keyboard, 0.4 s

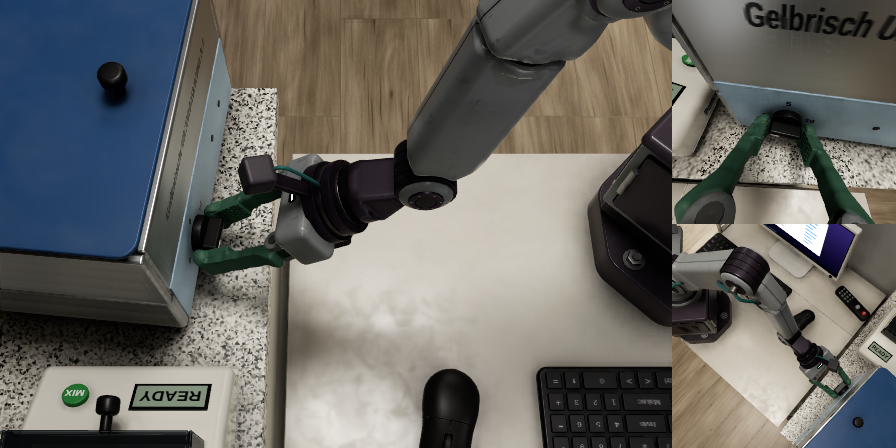R -112 646 270, -83 56 -2, 10 18 98, 35. Camera 700, 0 92 40, 100 1 0

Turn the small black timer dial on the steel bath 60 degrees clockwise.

> r1 s1 k16 j2 x4
